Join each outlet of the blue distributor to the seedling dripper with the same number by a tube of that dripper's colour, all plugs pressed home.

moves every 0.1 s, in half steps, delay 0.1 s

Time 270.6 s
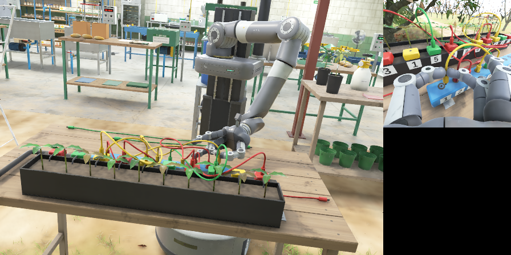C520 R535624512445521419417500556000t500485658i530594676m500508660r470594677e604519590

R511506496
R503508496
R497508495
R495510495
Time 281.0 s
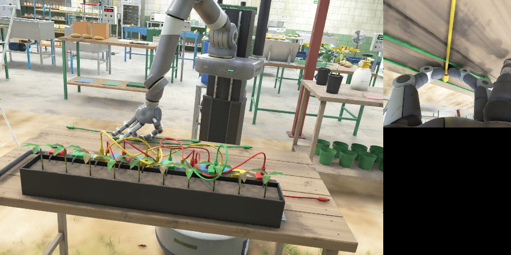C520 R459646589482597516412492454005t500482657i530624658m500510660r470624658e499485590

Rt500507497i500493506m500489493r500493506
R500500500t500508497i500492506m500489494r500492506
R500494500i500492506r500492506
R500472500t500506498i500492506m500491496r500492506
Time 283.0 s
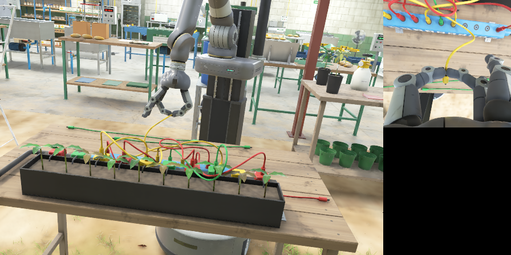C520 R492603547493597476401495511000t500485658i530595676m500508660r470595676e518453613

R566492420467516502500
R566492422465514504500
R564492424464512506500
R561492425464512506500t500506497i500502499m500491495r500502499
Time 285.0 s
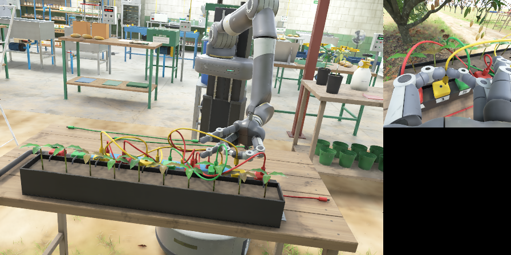C520 R543609480459528413409500542000t500484658i530610668m500508661r470611668e566498576

Ri500493504
Ri500492505r500496503
Ri500492504r500495503
R502500500i500492504
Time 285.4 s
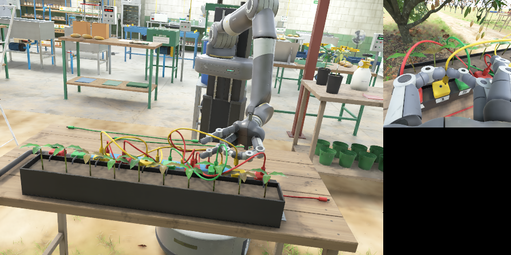C520 R543609480460528413409500542000t500484658i530602672m500508660r470607671e566498576

R510502500i500493503r500499500
R519504497i500495503r500498501
R517506497r500496502
R509508497
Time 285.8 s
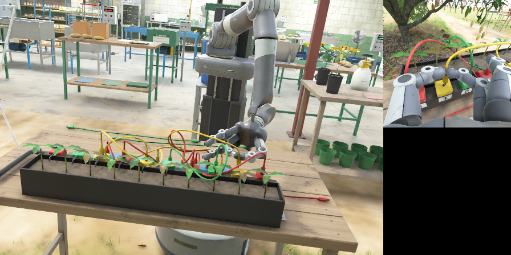C520 R546610479460528413409500542000t500484658i530596676m500508660r470603673e567499576

R500508498
R499508496r500496502
R497510495
R497510495
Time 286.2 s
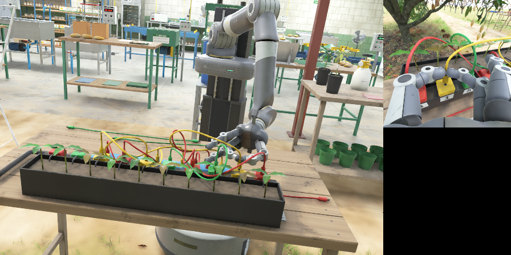C520 R546612478460528413409500542000t500484658i530595676m500508660r470598675e567501575

R498510498
R500510500
R501510506t500506497m500492495r500498501
R502510511m500490494
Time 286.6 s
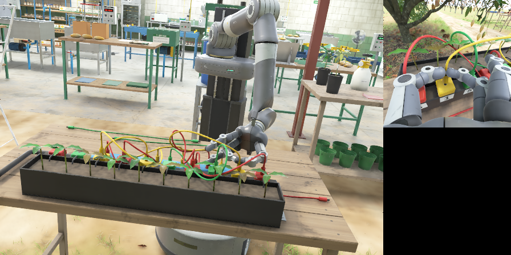C520 R546613478460528413409500542000t500484658i530595676m500508660r470598675e567502575

R504512515t500507496m500489494
R505512517t500508495m500488493
Rt500508496i500501499m500490494r500499500
R501512508i500504498m500490494r500501499
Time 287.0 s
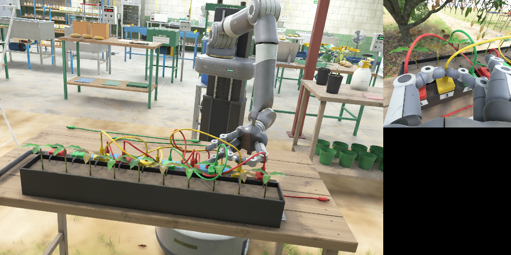C520 R546613480460527413409500542000t500484659i530595676m500507660r470597676e568502575

Rt500509495m500489494r500502498
Rm500488493r500502499
R499512508
R500520510t500510494i500499500m500487492r500499501
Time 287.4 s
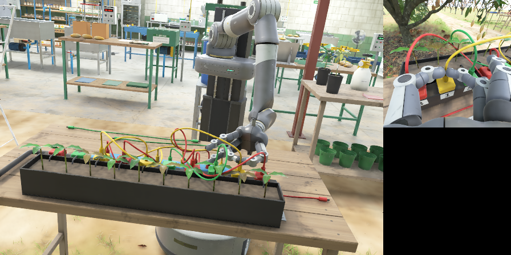C520 R546613480460527412409501542000t500484659i530598675m500507660r470600674e568502575

R500530514
R499538516t500511494i500498501m500486492r500496501
R497546518
R502540514i500498501r500498501
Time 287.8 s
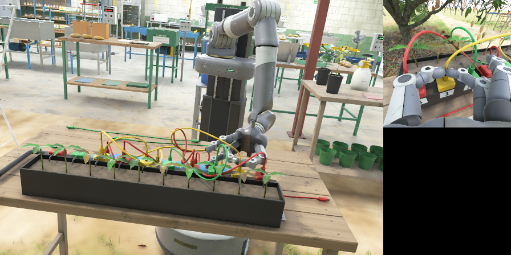C520 R546615480460525412409501542000t500483660i530597675m500506660r470596675e569505574

R500544514
R500544512
R498542510
R499530506
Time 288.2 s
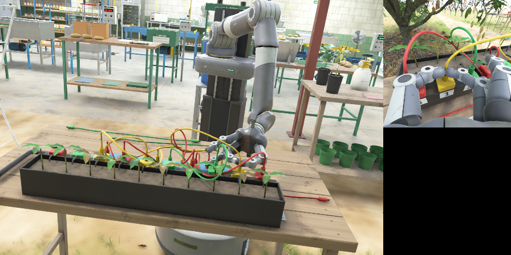C520 R546615480460525412409501542000t500483659i530595676m500506660r470597675e569505574

R499516504
R500508502
R500502500
hold
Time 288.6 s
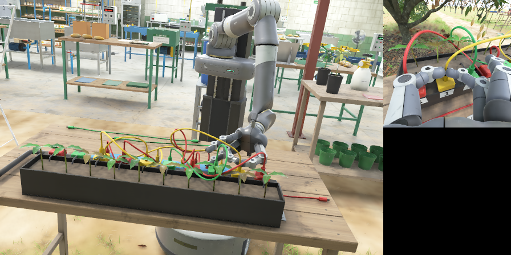C520 R546615480460528413409500542000t500484660i530595676m500507660r470596676e568503575

R500502500
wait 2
R500500500t500509494i500502499m500489493r500501499
Rt500502497i500513493m500499497r500506497
Rt500494499i500525485m500512499r500520488
R501498504t500491500i500521487m500515500r500519488
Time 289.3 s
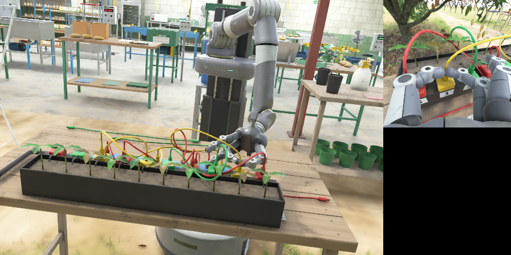C520 R546615480460528413409500542001t500483659i530603672m500508659r470600674e568503574

R510490522t500491500i500515489m500515501r500516489
R519480542t500495499i500508493m500508501r500512491
R526470551507496497500
R526464551515492494500r500506495
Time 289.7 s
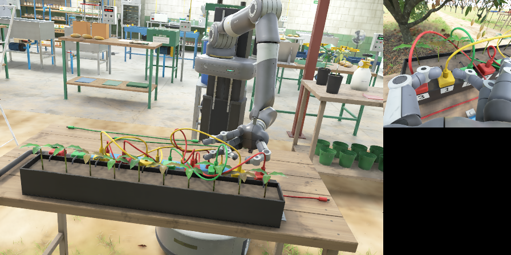C520 R549612487460529413409500542024t500475658i530623659m500523660r470621660e570496578

R521466542522488492500
R516470535528486489500r500503497
R513476533532482489500
R510480534532480489500
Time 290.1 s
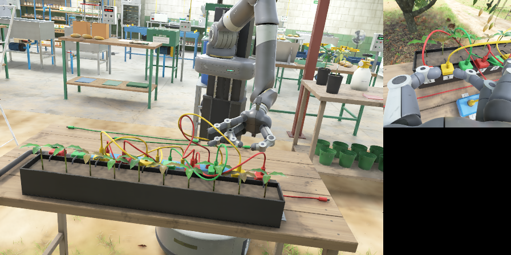C520 R554605495471546416405500533025t500475657i530624657m500523660r470625657e562478585

R508484536530478491500r500501500
R506488538527474495500r500499501
R503494539525472496500
R501498539525470496500r500499501
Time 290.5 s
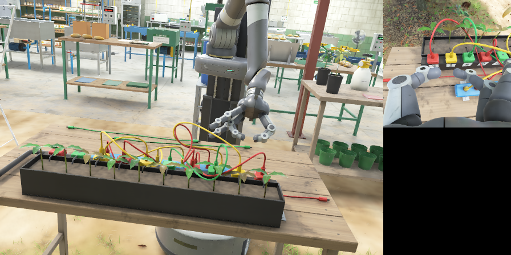C520 R557603504488564424401500515025t500475657i530624657m500523660r470625657e552466593

R501500539523468498500r500503497
R500500538518466499500r500503497
R502500537516464501500
R500500536516464501500r500503497
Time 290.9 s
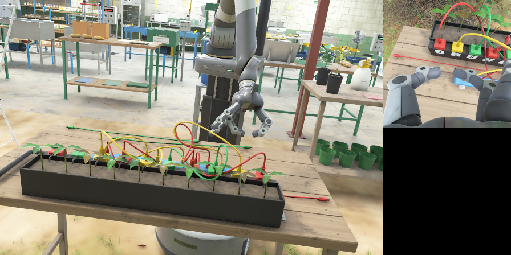C520 R558603513505575434400500491025t500475657i530624657m500523660r470623659e540460598

R500500535514464500500
R500502535512464502500
R500502535510464502500
R502500537508466501500
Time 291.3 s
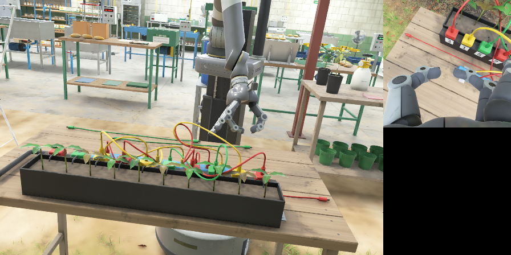C520 R558603521520581445406499465025t500475657i530624657m500523660r470623659e525459601

R501500541506474501500
R497500542504484501500
R478502535502492500500
R453500528
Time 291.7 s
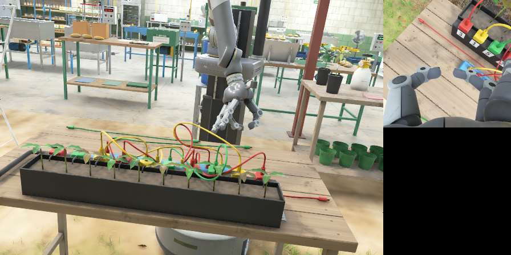C520 R558603530527583451413500450025t500475657i530624657m500523660r470623659e515459606

R428502530504498503500
R411502535507496509500
R408504539509494516500
R408504541513492520500
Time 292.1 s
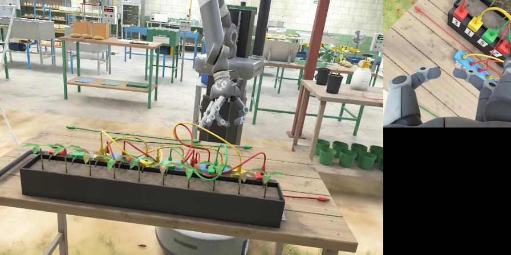C520 R541603537524586455415497448025t500475657i530624657m500523660r470623659e505457614

R406504539514490525500
R404504538514490527500
R406504539514490527500
R406502539514488527500e514486513
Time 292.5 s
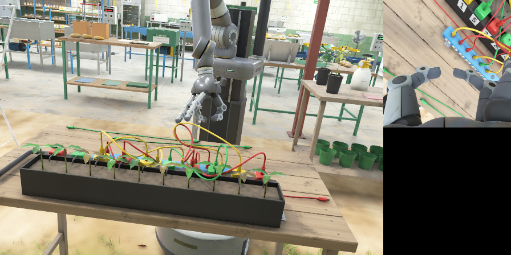C520 R520604547511593464420487441025t500475657i530624657m500523660r470623659e505454619

R406504539512488526500e508490512
R404504538512488524500e505494509
R404504540512486522500e501496508
R406502539511486520500e492498509
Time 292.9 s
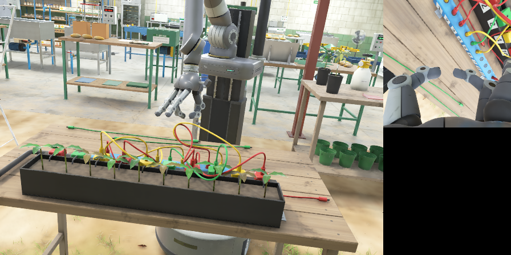C520 R499605555497596473430479432025t500475657i530624657m500523660r470623659e505452622

R406504539511484520500e484502511
R404504540511482518500e477504514
R404504540511480516500
R404504540510478514500
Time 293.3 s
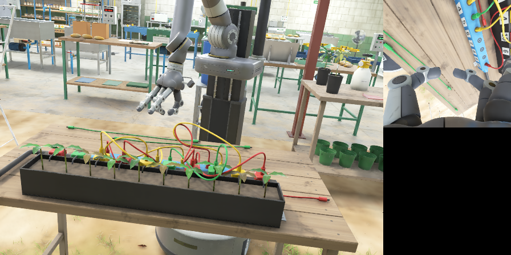C520 R478606564487597480443476422025t500475657i530624657m500523660r470623659e499453626

R404504540510474512500
R404502540510472510500
R404504540512472510500
R408508539512470510500
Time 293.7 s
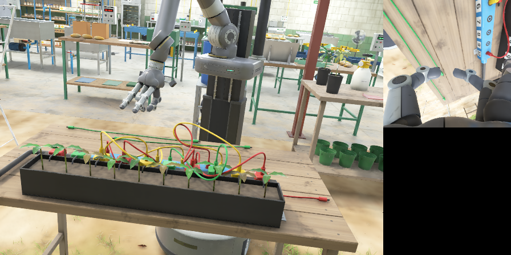C520 R457607574483597484462479410025t500475657i530624657m500523660r470623659e488457634

R419518535513470508500
R430528531513468508500
R443548525513468508500e459540493
R457566517511470508500e462548473
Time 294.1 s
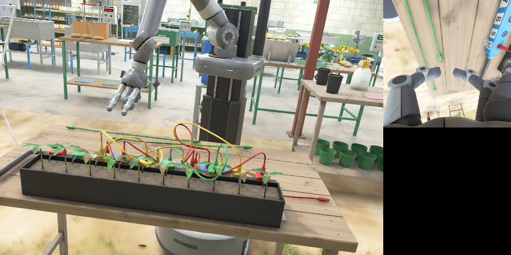C520 R439612581480597489486486402025t500475657i530624657m500523660r470623659e478464637

R474582510507478507500e475552447
R489588502505486505500e485552431
R500572500e495544434
R502550498500498502500e503530448
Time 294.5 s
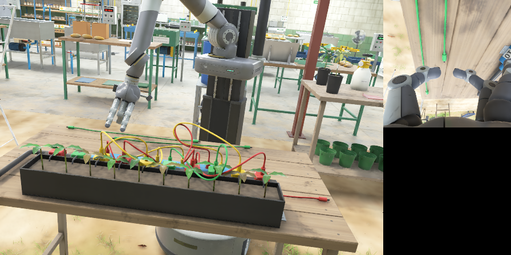C520 R435630583479597492501492400025t500475657i530624657m500523660r470623659e473475625

R500526500e505516468
R502510500500500502500e505506485
Re503500494
hold
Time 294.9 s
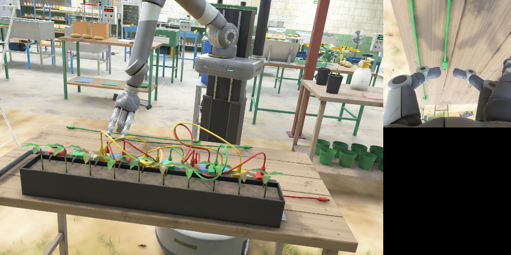C520 R435636583478597491502491400025t500475657i530624657m500523660r470623659e473478621

R500500500
hold
R500502500
R500518498
R500536498
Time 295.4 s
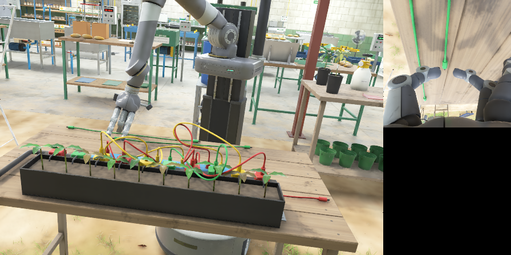C520 R435636583477597491502491400025t500475657i530624657m500523660r470623659e473479620

R500540498
R500532498
R500526500
R500522500
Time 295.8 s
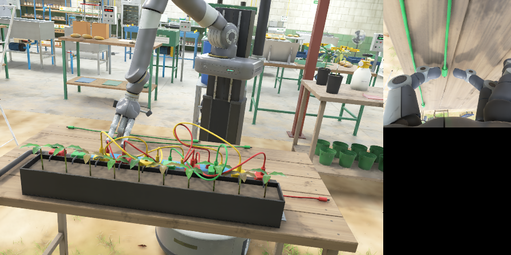C520 R435644583478597491502491400025t500475657i530624657m500523660r470623659e475484611

R500514500e499512492
Re490506509
R498504498
Rt500500502
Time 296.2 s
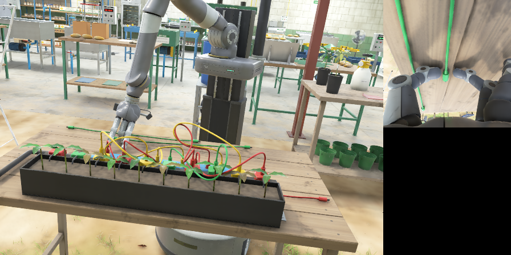C520 R435646583477597491502492400024t500476656i530624657m500523660r470623659e475486611

Rt500499503
hold
Rt500502502m500496500r500502498
Rt500503501m500495500
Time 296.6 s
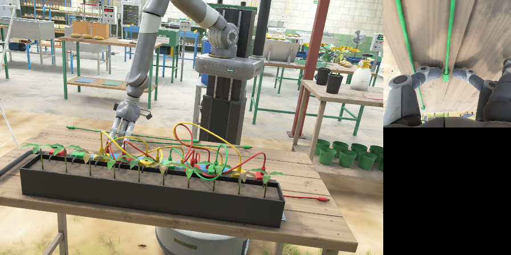C520 R435646583477597492502492400022t500477657i530624657m500522660r470623659e475486611

Rm500495500
Rt500503501m500495500
Rm500495500
Rm500495500
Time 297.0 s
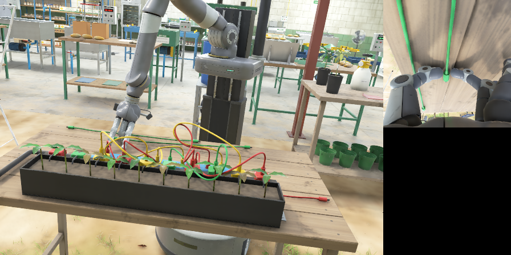C520 R435646584477597492502492400013t500480656i530624657m500516660r470622660e475486611

Rt500502501m500495500
Rt500503501m500495500
Rm500495500
Rt500498501m500498500
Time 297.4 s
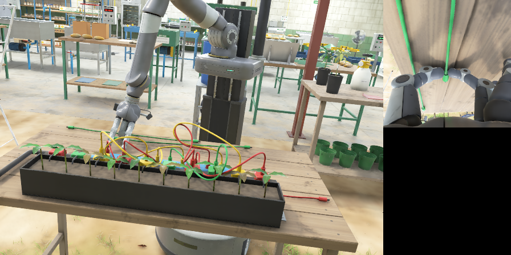C520 R435646583477597492502492400006t500482657i530624657m500511660r470622660e475486611

Rt500501500i500499502m500496497r500502498
Rt500504498i500495505m500491494r500498501
Rt500507497i500493506m500488492r500494505
R499500496t500508498i500492506m500488494r500493506
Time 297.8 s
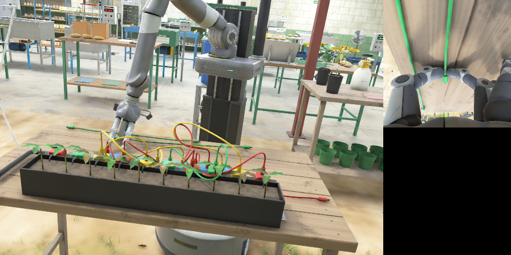C520 R435647583477597491502492400002t500482656i530621661m500508658r470616664e475486611

R499494496t500507498i500492506r500494504
R498470498t500507498i500492506r500495503
R498446500500504500500i500492505m500490495r500495503
R498436500500516500500t500506498i500492505m500491496r500493505
